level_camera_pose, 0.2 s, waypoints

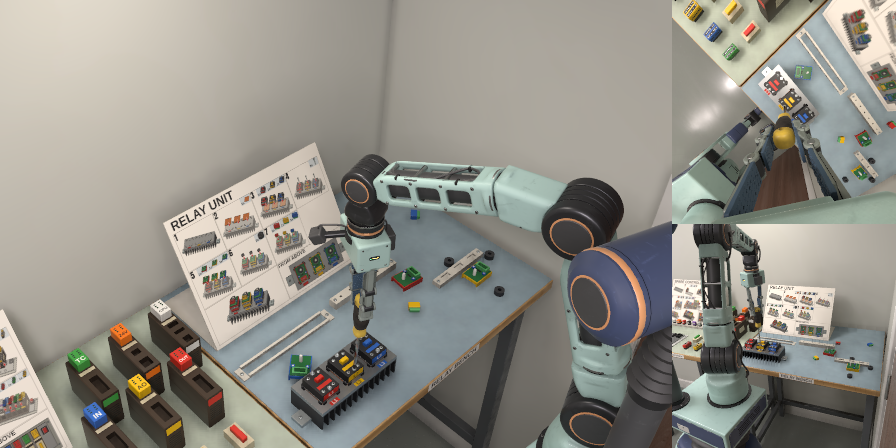R 88 1112 1070, 2 100 0, -32 1 95, 31. Base. Camera 1382, 2 65 76, 100 -4 0
R522778517502600500468501595031 B500500500

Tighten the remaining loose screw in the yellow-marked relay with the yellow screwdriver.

R522779517502600499514501599022
